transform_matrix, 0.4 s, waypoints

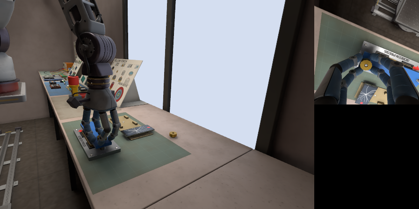R 526 -422 53, -1 0 -100, -38 92 0, 17, tips 19 -16 147, 18 17 146, -18 17 147, -18 -17 147. Base. Camera 375 -896 290, 58 77 -27, 81 -59 3
matrix: -0.925 -0.380 -0.005 0.526 -0.380 0.925 -0.001 -0.422 0.006 0.001 -1.000 0.053; gripper: 0.017; thumb: 0.019 -0.016 0.147; index: 0.018 0.017 0.146; middle: -0.018 0.017 0.147; ring: -0.018 -0.017 0.147
base: 0.000 0.000 0.000

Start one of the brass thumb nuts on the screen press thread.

matrix: -0.932 -0.361 -0.005 0.526 -0.361 0.932 -0.001 -0.422 0.006 0.001 -1.000 0.053; gripper: 0.002; thumb: 0.019 -0.007 0.147; index: 0.018 0.010 0.146; middle: -0.018 0.008 0.147; ring: -0.018 -0.009 0.147
